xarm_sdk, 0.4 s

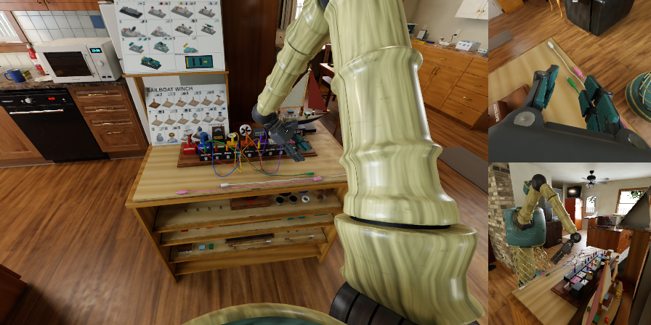R 587 -578 124, -55 -51 -66, -36 86 -37, 48. Base. Head -29 39. Camera 125 -43 620, 67 -38 -64, -49 -87 0
arm.set_servo_cartesian([587.0, -577.8, 123.7, -150.7, -40.9, -177.5])
arm.set_gripper_position(368)
base.move(0.0, 0.0, 0.0)
head.move(-29.5, 39.5)

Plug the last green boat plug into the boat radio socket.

arm.set_servo_cartesian([565.8, -601.8, 108.4, -160.6, -45.9, -156.5])
